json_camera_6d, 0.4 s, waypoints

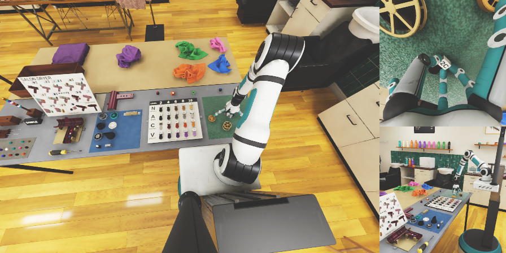R 311 -98 1004, 0 43 90, 16 -89 42, 23, tips 0 -16 148, 111 -36 130, 12 19 147, -10 17 146, -111 -36 130. Base. Camera 1688, 0 -43 -90
{"arm": {"position": [0.311, -0.098, 1.004], "rotation": [-0.987, -0.143, 0.069, 0.159, -0.893, 0.421], "gripper": 0.023, "thumb": [0.000, -0.016, 0.148], "index": [0.111, -0.036, 0.130], "middle": [0.012, 0.019, 0.147], "ring": [-0.010, 0.017, 0.146], "little": [-0.111, -0.036, 0.130]}, "base": [0.000, 0.000, 0.000]}

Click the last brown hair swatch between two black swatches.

{"arm": {"position": [0.311, -0.102, 0.995], "rotation": [-0.987, -0.143, 0.069, 0.159, -0.893, 0.421], "gripper": 0.009, "thumb": [0.000, 0.008, 0.134], "index": [0.112, -0.037, 0.129], "middle": [0.001, 0.000, 0.136], "ring": [0.000, 0.001, 0.135], "little": [-0.111, -0.036, 0.130]}, "base": [0.000, 0.000, 0.000]}
